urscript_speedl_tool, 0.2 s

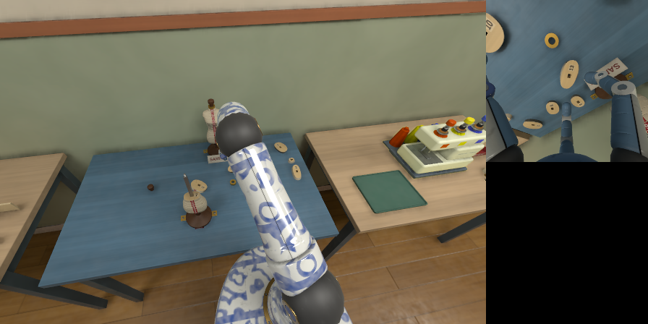R -39 693 626, -5 99 11, -52 -12 85, 111, tips 0 -111 127, 35 19 147, -35 19 147. Base. Camera 803, 0 76 66, 100 0 0

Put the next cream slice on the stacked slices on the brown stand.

speedl(in_tool([0.000, 0.000, 0.000, 0.00, 0.00, 0.00]), a=5)
rq_move(56)
set_thumb([0.000, 0.000, 0.000])
set_index([0.000, 0.000, 0.000])
set_middle([0.000, 0.000, 0.000])
set_base([0.167, -0.043, 0.00])
